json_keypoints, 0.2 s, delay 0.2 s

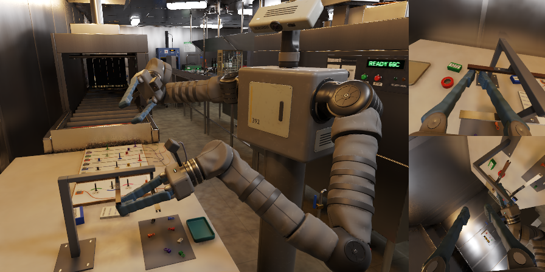R 519 -112 351, 65 67 -35, -53 7 -85, 39. L 612 44 167, 90 -28 -34, -30 -95 -2, 9. Camera 771 606 501, -54 -79 -29, -82 57 -1
{"right": {"points": [440.7, -192.1, 393.8, 534.5, -113.7, 376.3, 503.6, -109.7, 326.6]}, "left": {"points": [503.9, 77.2, 207.9, 607.3, 29.9, 166.9, 616.0, 57.4, 167.4]}}

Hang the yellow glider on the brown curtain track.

{"right": {"points": [440.6, -192.1, 393.8, 534.4, -113.6, 376.2, 503.5, -109.7, 326.6]}, "left": {"points": [504.0, 77.0, 207.9, 605.4, 23.3, 166.8, 618.1, 63.3, 167.5]}}
